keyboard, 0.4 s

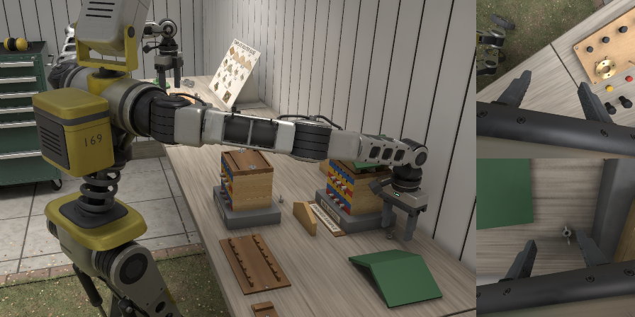R 412 624 971, 0 100 0, -50 0 86, 62. L -239 434 1597, 0 100 0, 48 0 88, 74. Base. Camera 666, 1 41 91, 100 -1 0

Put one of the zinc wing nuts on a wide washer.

R> d1 f23
